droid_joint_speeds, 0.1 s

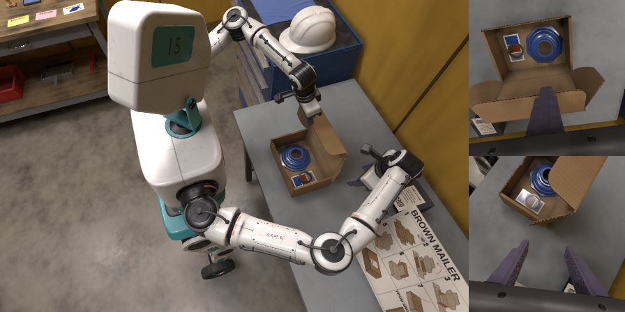R joints 97 41 -92 70 111 -83 95, 573 -211 1034, 3 34 -94, 92 37 16, 66. L joints 110 18 -99 93 94 -81 73, 506 33 1064, 27 -1 -96, 3 100 0, 0. Torso joints 400. Base. Camera 89 -484 1928, 11 48 -87, 95 -32 -6

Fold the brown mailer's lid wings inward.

[0.00, 0.01, 0.00, 0.02, 0.00, 0.01, 0.01, 0.48, -0.21, -0.02, -0.11, 0.02, -0.22, 0.16, 0.07, 1.00, -0.001, 0.000, 0.000, 0.00]
